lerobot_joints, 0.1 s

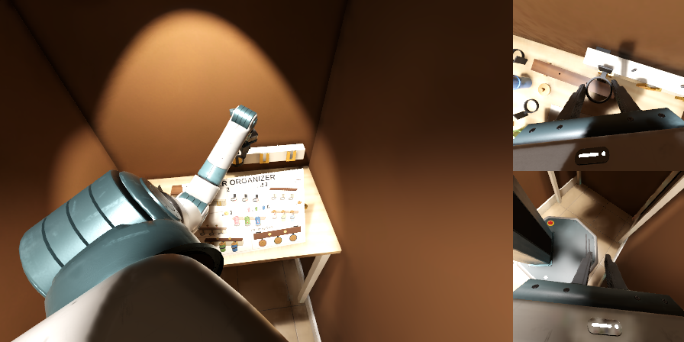R joints -25 41 -39 101 -131 28 -64, 188 -175 701, 18 56 -81, 98 -17 10, 30. L joints 16 31 19 98 6 -112 59, 503 640 1006, 5 34 -94, 99 -15 0, 63. Torso joints 925. Base. Head 48 46. Camera 106 61 1651, 46 52 -72, 75 -66 0
{"right_j1.pos": -24.8, "right_j2.pos": 40.8, "right_j3.pos": -39.1, "right_j4.pos": 101.2, "right_j5.pos": -131.4, "right_j6.pos": 27.7, "right_j7.pos": -63.5, "right_grip.pos": 24, "left_j1.pos": 15.6, "left_j2.pos": 30.6, "left_j3.pos": 18.6, "left_j4.pos": 98.1, "left_j5.pos": 6.4, "left_j6.pos": -112.3, "left_j7.pos": 58.7, "left_grip.pos": 49, "t1.pos": 924.6, "forward.pos": 0.0, "left.pos": 0.0, "turn_left.pos": 0.0, "pan.pos": 48.3, "tilt.pos": 45.9}

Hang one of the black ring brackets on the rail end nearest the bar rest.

{"right_j1.pos": -24.8, "right_j2.pos": 40.8, "right_j3.pos": -39.1, "right_j4.pos": 101.2, "right_j5.pos": -131.4, "right_j6.pos": 27.7, "right_j7.pos": -63.5, "right_grip.pos": 24, "left_j1.pos": 15.9, "left_j2.pos": 30.6, "left_j3.pos": 18.5, "left_j4.pos": 97.5, "left_j5.pos": 6.5, "left_j6.pos": -112.4, "left_j7.pos": 58.6, "left_grip.pos": 41, "t1.pos": 924.6, "forward.pos": 0.0, "left.pos": 0.0, "turn_left.pos": 0.0, "pan.pos": 48.3, "tilt.pos": 46.0}
